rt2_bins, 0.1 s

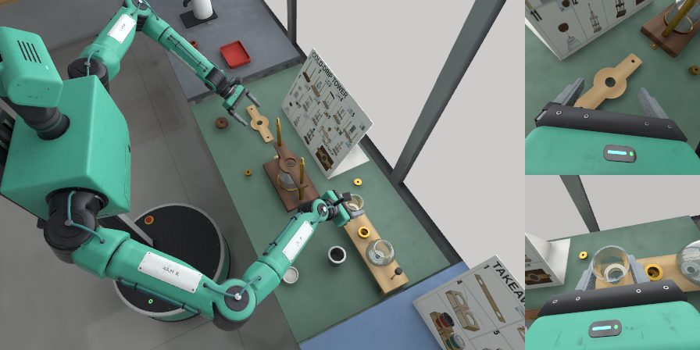R 822 -169 123, 78 22 -59, 26 -96 -1, 57. L 547 359 59, 57 -46 -68, -63 -78 0, 104. Base. Camera 514 -610 1215, 2 50 -87, 98 -18 -8

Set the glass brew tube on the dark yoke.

0 128 128 133 128 128 128 145 128 128 128 128 128 128 15 128 128 128
